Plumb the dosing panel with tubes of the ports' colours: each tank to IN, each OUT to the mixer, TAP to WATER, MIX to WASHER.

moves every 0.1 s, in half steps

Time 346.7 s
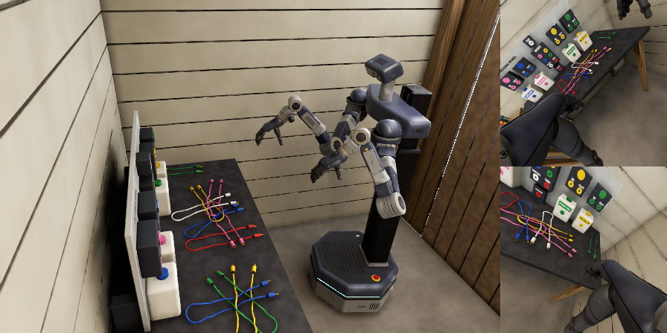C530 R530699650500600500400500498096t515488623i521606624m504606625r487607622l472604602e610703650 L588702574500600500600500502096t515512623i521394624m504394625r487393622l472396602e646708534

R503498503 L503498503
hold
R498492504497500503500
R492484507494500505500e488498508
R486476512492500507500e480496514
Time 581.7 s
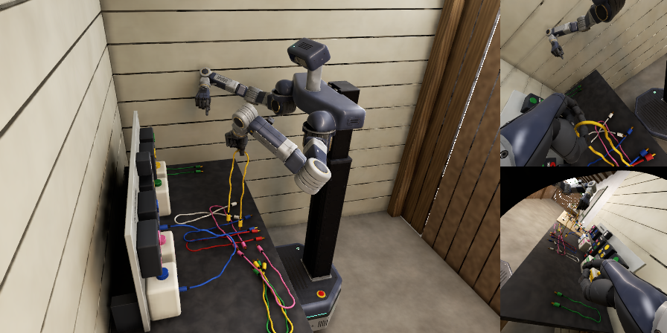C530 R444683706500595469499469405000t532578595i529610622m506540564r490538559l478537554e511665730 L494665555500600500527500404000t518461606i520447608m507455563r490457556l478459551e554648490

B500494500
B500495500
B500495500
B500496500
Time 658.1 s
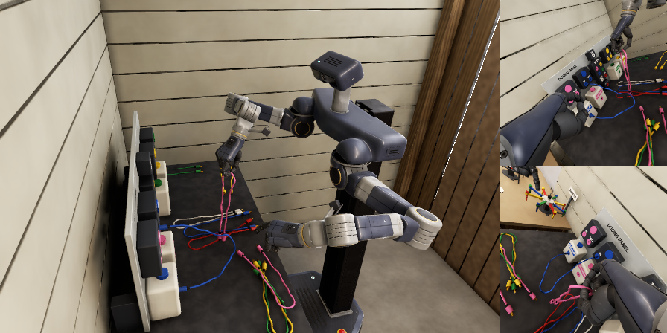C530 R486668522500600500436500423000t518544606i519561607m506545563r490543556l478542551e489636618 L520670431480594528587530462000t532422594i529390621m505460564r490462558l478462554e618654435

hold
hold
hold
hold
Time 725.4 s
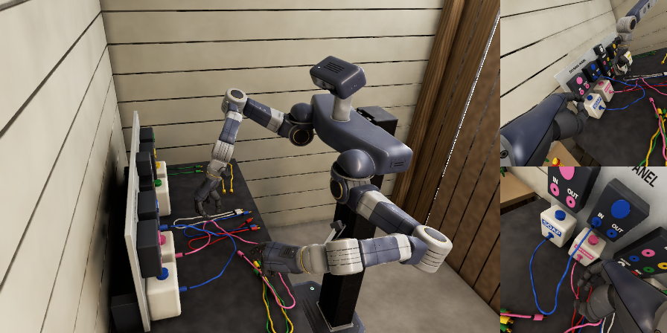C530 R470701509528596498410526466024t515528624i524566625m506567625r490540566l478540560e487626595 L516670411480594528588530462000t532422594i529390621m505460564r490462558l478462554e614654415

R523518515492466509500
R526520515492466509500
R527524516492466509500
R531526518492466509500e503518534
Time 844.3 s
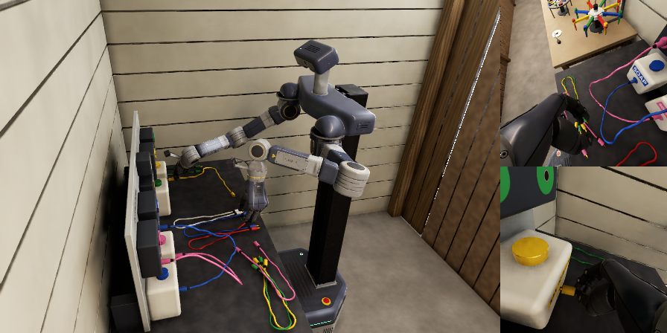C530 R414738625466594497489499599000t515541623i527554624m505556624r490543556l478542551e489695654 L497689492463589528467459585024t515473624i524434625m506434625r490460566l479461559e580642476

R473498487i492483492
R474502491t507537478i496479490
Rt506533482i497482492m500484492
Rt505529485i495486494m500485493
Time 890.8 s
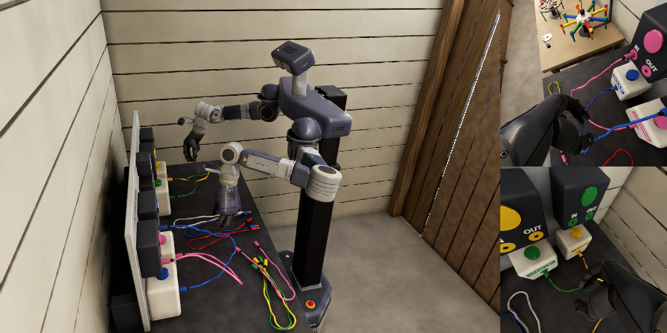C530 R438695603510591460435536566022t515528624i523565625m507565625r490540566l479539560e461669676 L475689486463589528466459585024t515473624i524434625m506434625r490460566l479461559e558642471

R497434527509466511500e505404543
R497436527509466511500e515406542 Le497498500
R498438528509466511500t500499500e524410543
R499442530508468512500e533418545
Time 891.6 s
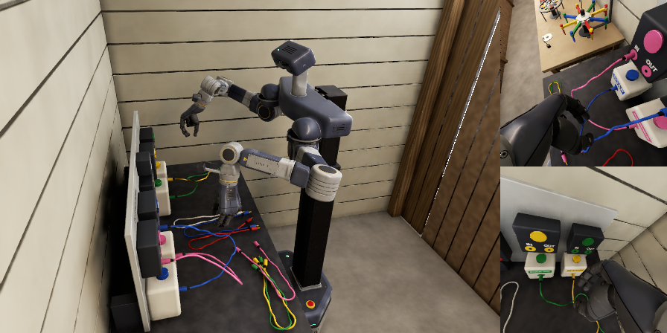C530 R437670615508597477405514527023t515528624i523566625m507566625r490540566l479539560e470641694 L475689486463589528466459585024t515473624i524434625m506434625r490460566l479461559e558642471

R506462532503468513500
R508464530503466516500
R511470528502466517500
R511474528500468516500
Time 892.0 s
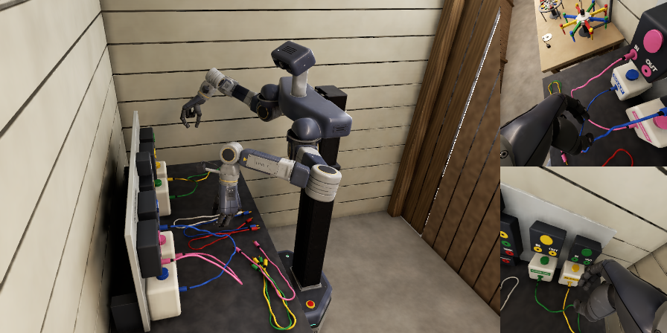C530 R438663621503598480400504506024t515528624i523566625m507567625r490540566l479539560e478644702 L475689486463589528466459585024t515473624i524434625m506434625r490460566l479461559e558642471

R512478526499468514500
R514482525499466514500
R514486525499466514500e533540527
R513488521499466514500e531546524
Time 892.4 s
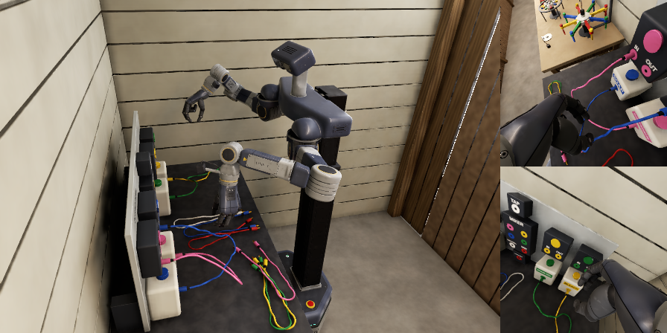C530 R441658627496598480403492478024t515528624i523566625m507567625r490540566l479539560e485652709 L475689486463589528466459585024t515473624i524434625m506434625r490460566l479461559e558642471

R513490518496468514500e527550516
R511494516496470514500e526554515
R511496516495472512500e523552509
R509498511497478508500e517534504
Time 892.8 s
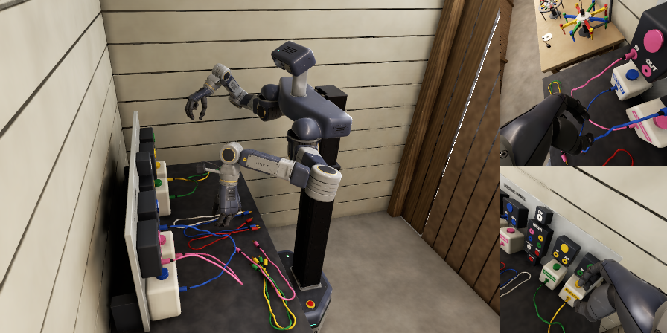C530 R443657630491596475412481456024t515528624i523566625m507567625r490540566l479539560e491663712 L475689486463589528466459585024t515473624i524434625m506434625r490460566l479461559e558642471

R507498508498486504500e508520501
hold
hold
hold
hold
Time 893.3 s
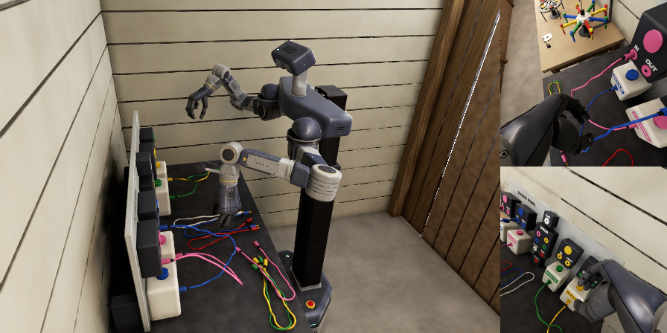C530 R443657631491596474415479451024t515528624i523566625m507567625r490540566l479539560e492666712 L475689486463589528466459585024t515473624i524434625m506434625r490460566l479461559e558642471

hold
R503500500
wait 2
B500499500
B500492500
B500480500
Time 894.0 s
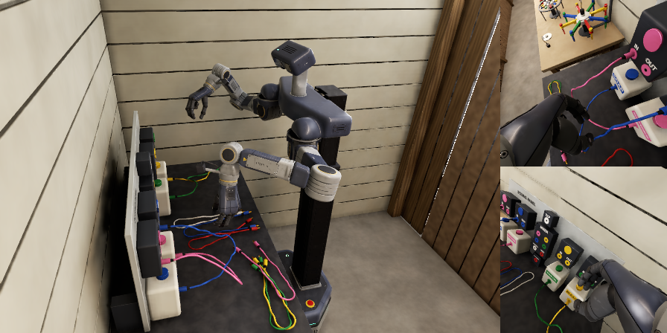C530 R443657632491596475415479451024t515528624i523566625m507567625r490540566l479539560e492666713 L475690487463588528466459585024t515473624i524434625m506434625r490460566l479461559e558642472

R501500507498500501500 B500465500
B499454499
B499446499
B499443499
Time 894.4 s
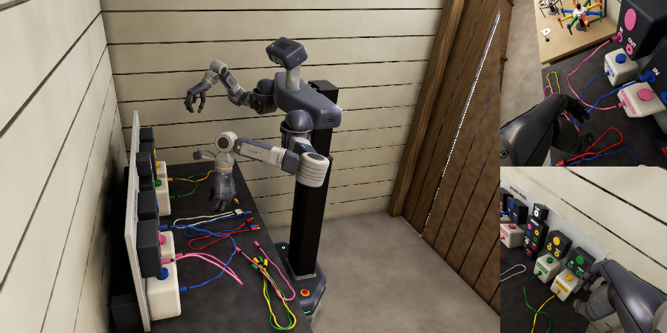C530 R438657655491596474415478452024t515528624i523566625m507567625r490540566l479539560e488666731 L469689510463589528467459585024t515473624i524434625m506434625r490460566l479461559e553642490

B500445499
B500451499
B500461500
B499473500
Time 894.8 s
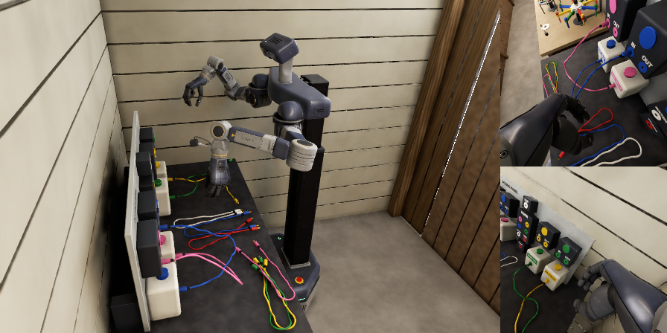C530 R433657675491596473415478452024t515528624i523566625m507567625r490540566l479539560e483666753 L464689530463589528466460585024t515473624i524434625m506434625r490460566l479461559e548642512

B499487500
hold
hold
hold
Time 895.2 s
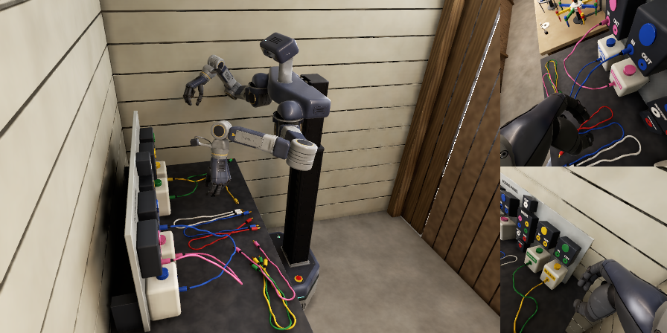C530 R433657675490596474415478451024t515528624i523566625m507567625r490540566l479539560e482666756 L465689530463589528466459585024t515473624i524434625m506434625r490460566l479461559e547642515

hold
hold
hold
hold
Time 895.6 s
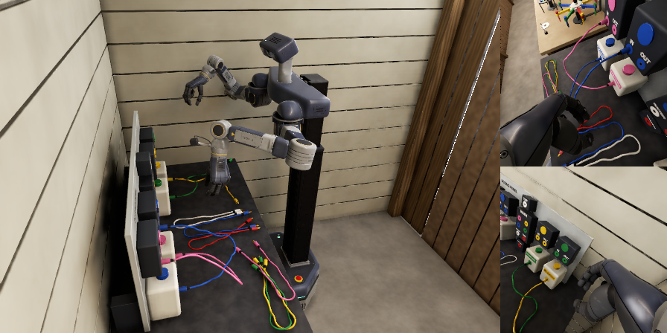C530 R433657676491596474415478452024t515528624i523566625m507567625r490540566l479539560e482666756 L464689531463589528467459585024t515473624i524434625m506434625r490460566l479461559e547642515

hold
hold
L500504506500504500500
L493510514499512498500
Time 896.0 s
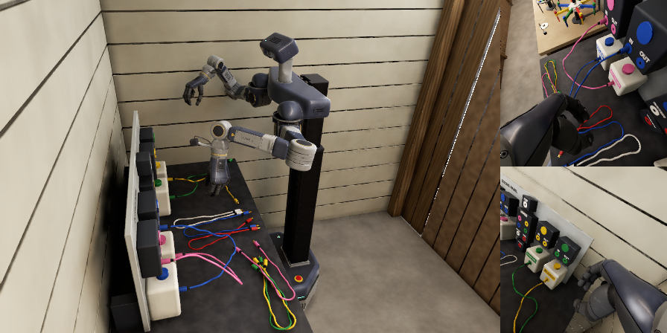C530 R433657675490596474415478452024t515528624i523566625m507567625r490540566l479539560e482666756 L464690531464589529468459586024t515473624i524434625m506434625r490460566l479461559e547642515

L487516525496520498500
L485518531494528500500
L484518540494532500500
L484518546495534497500
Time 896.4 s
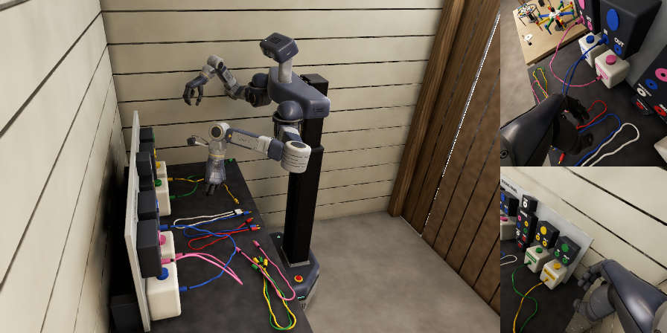C530 R433657675491596474415478452024t515528624i523566625m507567625r490540566l479539560e482666756 L460694539472590532487463592024t515473624i524434625m506434625r490460566l479461559e543644515

L482518550493536498500e463500503
L480518557494536500500e463498503
L481518564494536500500e460500503
L482520568494536500500
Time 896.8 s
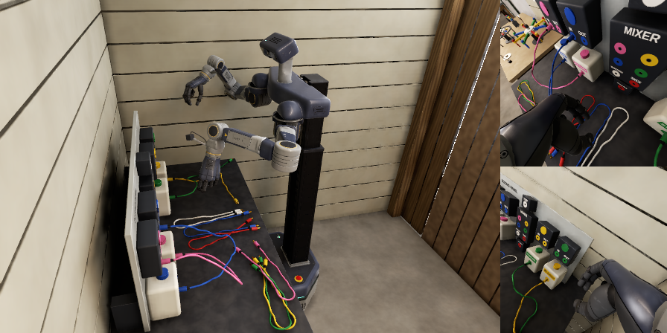C530 R433657675490596474415478452024t515528624i523566625m507567625r490540566l479539560e482666756 L456699552482592534513467594024t515473624i524434625m506434625r490460566l479461559e534644515

L482520571493534501500
L481518577493534501500
L482520581496536501500e438504516
L484520582496536501500e438502519
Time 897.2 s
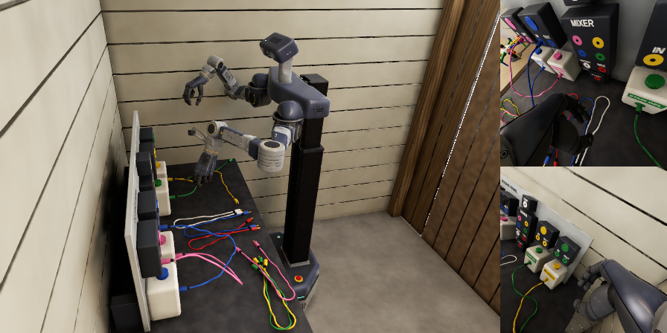C530 R433657675491596474415478452024t515528624i523566625m507567625r490540566l479539560e482666756 L452703569491594534538472588024t515473624i524434625m506434625r490460566l479461559e522646518

L486520585494536502500e433504526
L488520587494534502500e429504531
L489518589494534502500e429506534
L489518591495536504500e430510539
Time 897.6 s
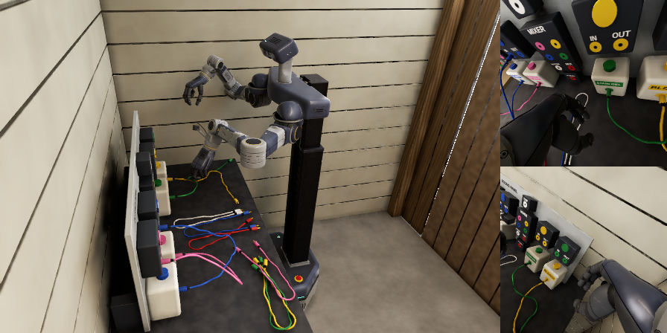C530 R433657675491596474415478452024t515528624i523566625m507567625r490540566l479539560e482666756 L449708588499595530561477576024t515473624i524434625m506434625r490460566l479461559e506646524

L493522593495536504500e433510542
L496522590495536504500e437508546
L497520592497534505500
L500518592497534505500
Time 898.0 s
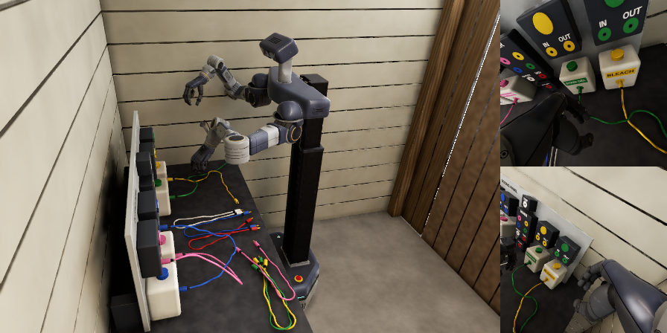C530 R433657676491596474415478452024t515528624i523566625m507567625r490540566l479539560e482666756 L448713609503596527579481558024t515473624i524434625m506434625r490460566l479461559e492649535

L501518591497536505500e446510560
L503520590497536505500e452510557
L507520589497536505500e456512559
L509520587497534505500e459512559
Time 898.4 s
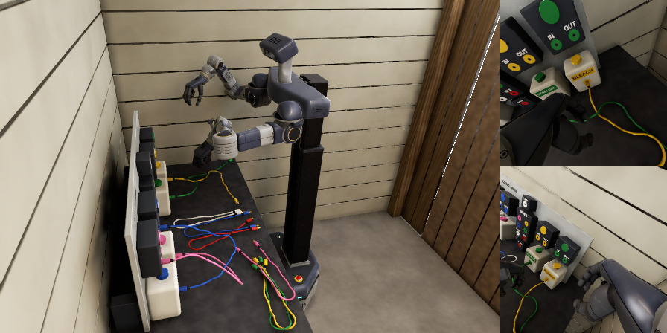C530 R433657676491596474415478452024t515528624i523566625m507567625r490540566l479539560e482666756 L448717629507597522593486534024t515473624i524434625m506434625r490460566l479461559e481651548

L511520583498534507500e464510560
L514520580498536507500e473512555
L516518581498536507500e475512553
L518518577500534506500e479514549
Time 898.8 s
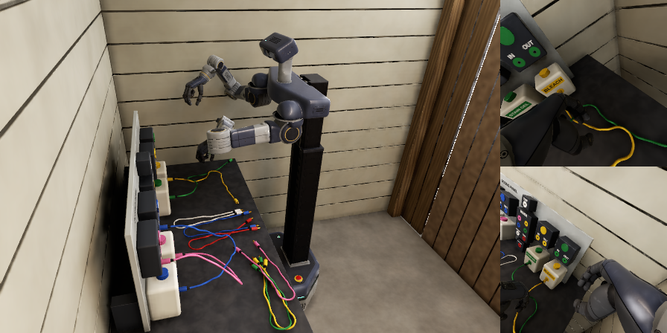C530 R433657676491596474415478452024t515528624i523566625m507567625r490540566l479539560e482666756 L451721645508598518599490511024t515473624i524434625m506434625r490460566l479461559e474653561

L520520572500534506500e483518548
L521520571501536507500e486514549
L523520567501536507500e488508544
L525520563501536507500
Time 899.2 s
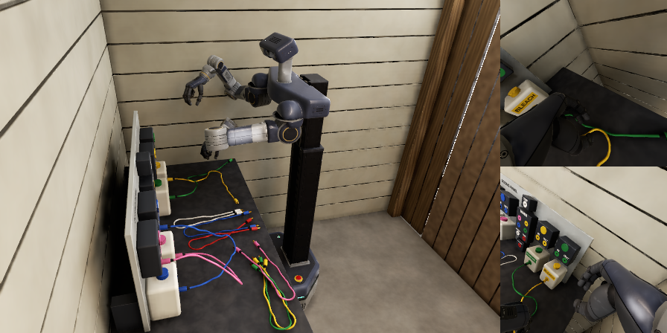C530 R433657676491596474415478452024t515528624i523566625m507567625r490540566l479539560e482666756 L455726661508598516599495484024t515473624i524434625m506434625r490460566l479461559e470656572

L525518560501534507500
L526520554502534506500
L527520550502536506500e497510527
L528520548502536506500e497506524
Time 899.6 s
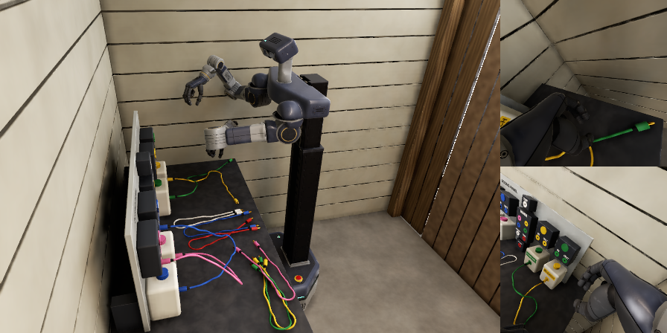C530 R433657676491596474415478452024t515528624i523566625m507567625r490540566l479539560e482666756 L460731673507599514591499458024t515473624i524434625m506434625r490460566l479461559e469659579

L529520543502534506500e498510523
L530522538502532506500e500514521
L529522531504524505500e500514518
L525520526503516503500
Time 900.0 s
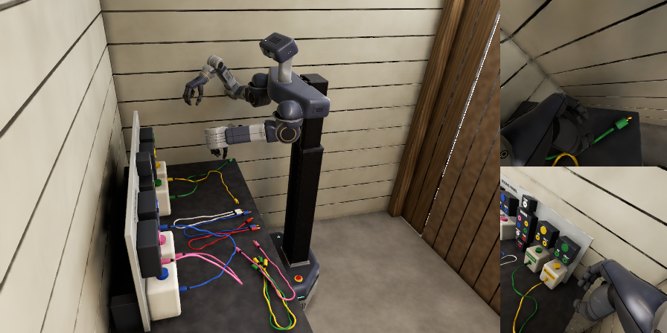C530 R433657676491596474415478452024t515528624i523566625m507567625r490540566l479539560e482666756 L466736682507599514579503439024t515473624i524434625m506434625r490460566l479461559e469662585

L520514520501508502500
L515508511
hold
L503500500
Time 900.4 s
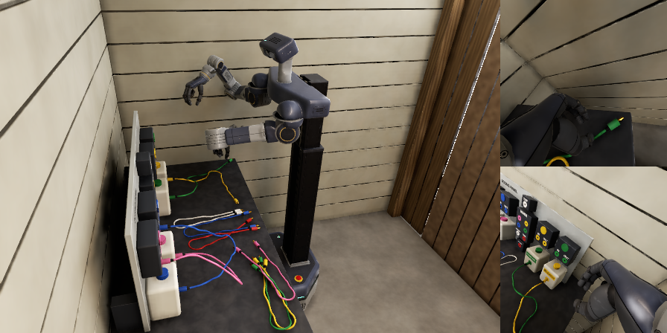C530 R433657676491596474415478452024t515528624i523566625m507567625r490540566l479539560e482666756 L469739685507599514577504436024t515473624i524434625m506434625r490460566l479461559e469664588

hold
hold
L508504503500498500500t500499500
L516510510500496500500
L524518519501494502500t500494499i499503500m500502500
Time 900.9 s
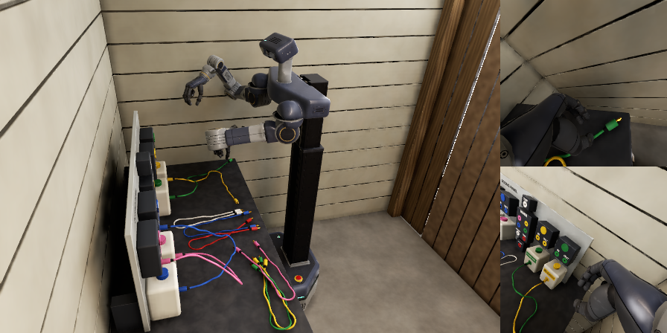C530 R433657676491596474415478452024t515528624i523566625m507567625r490540566l479539560e482666756 L470740687507599514577504437023t515472624i524434625m506434625r490460566l479461559e469666589

L529524522501490502500t500499500i499500500m500499500
L529526522502490499500t500501500i500501500m500500501e508528538
L525526520502492499500i501499500e509522535
L516524513
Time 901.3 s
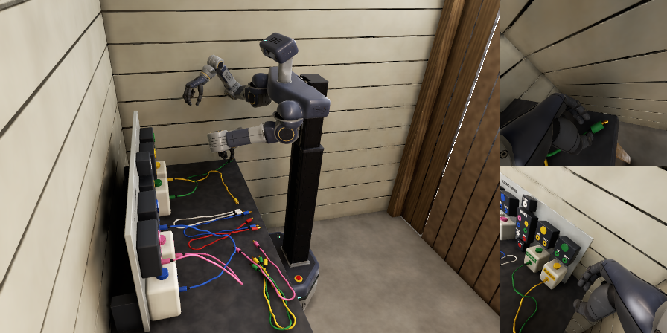C530 R433657676491596474415478452024t515528624i523566625m507567625r490540566l479539560e482666756 L476746692506599516582504442022t515472624i524435625m506434626r490460566l479461559e471672597

L508522503m500501499
L504516499
L503510500
hold
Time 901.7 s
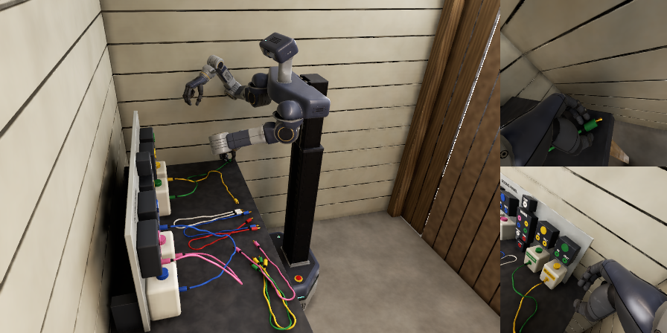C530 R433657676491596474415478452024t515528624i523566625m507567625r490540566l479539560e482666756 L476749692506599516582504443022t515472624i524434625m506435625r490460566l479461559e472675598

hold
Lt500497500i500504500m500503500
Lt500496500i500505500m500504500
hold
Lt500496500i500505500m500504500
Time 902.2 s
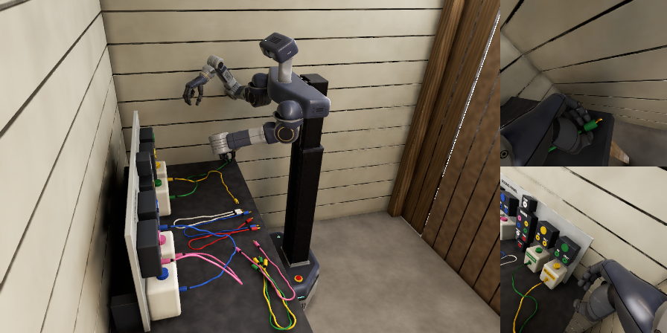C530 R433657676491596474415478452024t515528624i523566625m507567625r490540566l479539560e482666756 L476750693506599516582504442015t515469624i524439625m506438625r490460566l479461559e472675598

Lt500497500i500505500m500504500
Lt500499500i500503500m500504500
Lt500502500i499500499m500504500
Lm500504500
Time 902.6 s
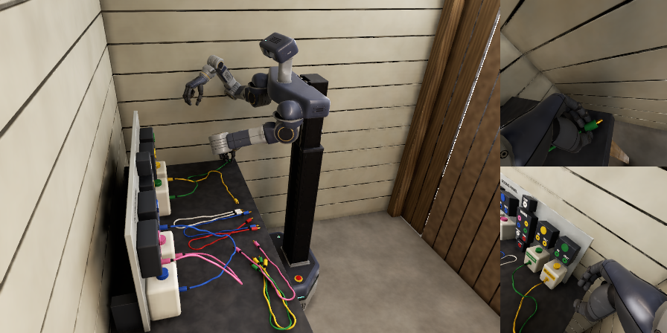C530 R433657676491596474415478452024t515528624i523566625m507567625r490540566l479539560e482666756 L476749693506599516582504443012t515469624i524441626m506443625r490460566l479461559e472675598

Lm500502500
Lt501490498i499505499m500502499l500500499
Lt502482495i499509498m499504497r500500497l500500497
Lt502477492i498511497m499509495
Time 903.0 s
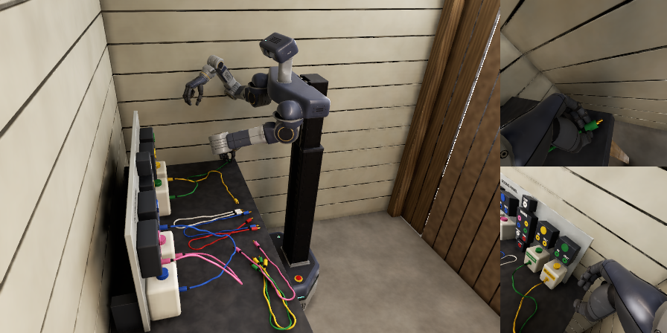C530 R433657676491596474415478452024t515528624i523566625m507567625r490540566l479539560e482666756 L476749693506599516582504442009t515467624i523442625m506444625r490460565l479461558e472675598

Lr500500497l501500497
L502494499i498511496r500500497l501499498
L502488499l501499498
L502478499t502480493r500500497l500500498
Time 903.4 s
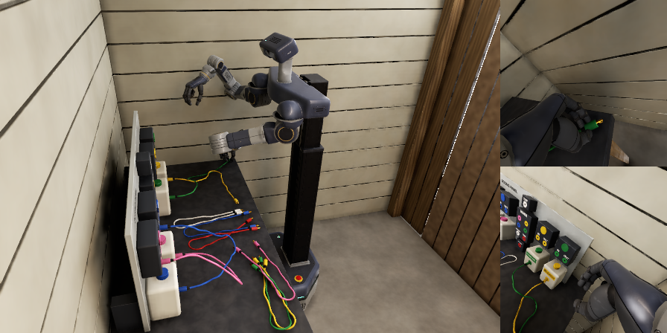C530 R433657676491596474415478452024t515528624i523566625m507567625r490540566l479539560e482666756 L476748693506599516582504443008t515466624i523442625m506444625r491460561l479460555e472674598

L502466499i498512496r500500497l500500498
L503456497e493470501
L503452497r499499498l500499498e493466504
L504458499
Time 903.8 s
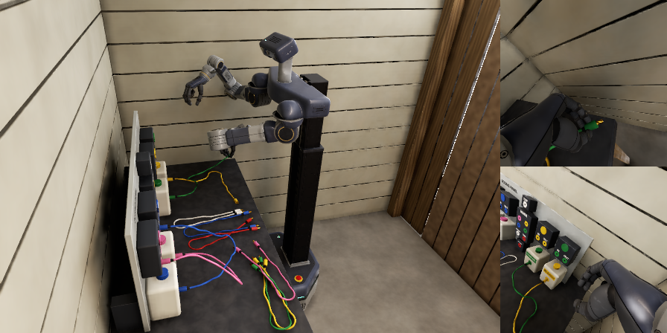C530 R433657676491596474415478452024t515528624i523566625m507567625r490540566l479539560e482666756 L477740692506599516582504443008t515466624i523442626m506444625r490460558l479460553e471669597

L502470499t502485495i499509497m500507497r500499498l500499498
L502484499r500499499
Lr500499499l500499499
Lr500498499
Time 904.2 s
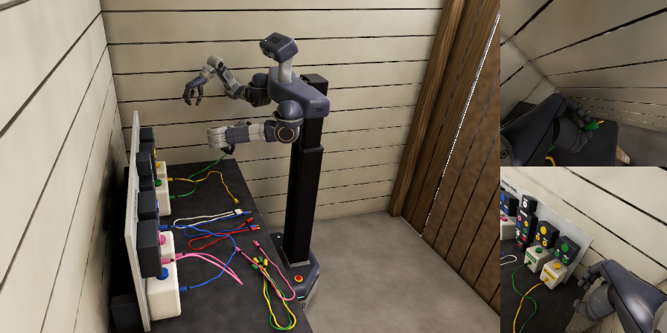C530 R433657676491596474415478452024t515528624i523566625m507567625r490540566l479539560e482666756 L476736692506599516582504442008t515466624i524442626m507444625r490459557l478459551e470667597

hold
L502498499500498500500
L495494494499494498500
L484488487499490498500
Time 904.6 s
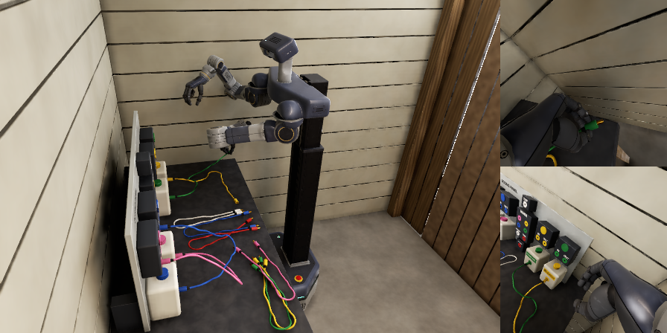C530 R433657676491596474415478452024t515528624i523566625m507567625r490540566l479539560e482666756 L475735692506599515583503445008t515466624i524442626m507444625r490457556l478458551e470667597

L473482478499480496500
L467478470496470493500e497486490
L463478466498466491500e497486487
L463482463498466491500e497490481
